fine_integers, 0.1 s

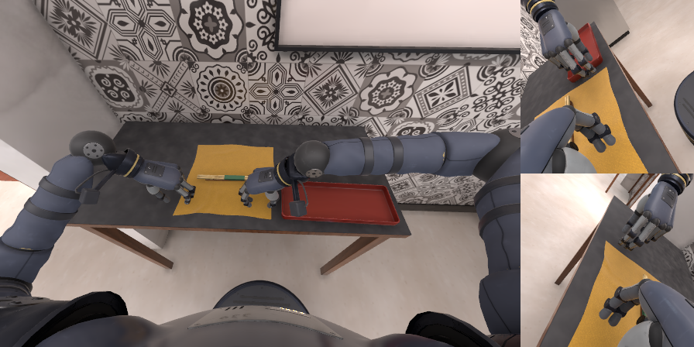R 378 19 63, 1 0 -100, 12 99 0, 42, tips 15 18 124, 23 75 125, 7 75 125, -10 40 66, -21 39 59. L 378 256 66, 0 0 -100, -11 99 0, 42, tips 15 -19 124, 24 -75 125, 7 -75 125, -10 -40 66, -21 -39 59. Base. Head 3 53. Camera 124 4 544, 60 3 -80, 5 -100 0
37829,1854,6301,1878,31273,57,4194,1528,1837,12401,2349,7539,12503,654,7521,12509,-975,4047,6632,-2096,3928,5932,37826,25636,6559,1739,-31342,-62,4178,1511,-1867,12391,2407,-7549,12493,675,-7541,12481,-996,-4008,6627,-2136,-3926,5915,0,0,0,520,9297

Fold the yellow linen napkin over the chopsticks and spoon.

37637,1649,6289,1470,31382,33,4188,1542,1822,12400,2427,7515,12501,652,7530,12476,-979,4057,6644,-2072,3928,5933,37759,25239,6245,1328,-31361,-61,4204,1523,-1834,12396,2412,-7567,12496,680,-7559,12486,-1001,-4016,6662,-2112,-3925,5900,1,0,-1,526,9298
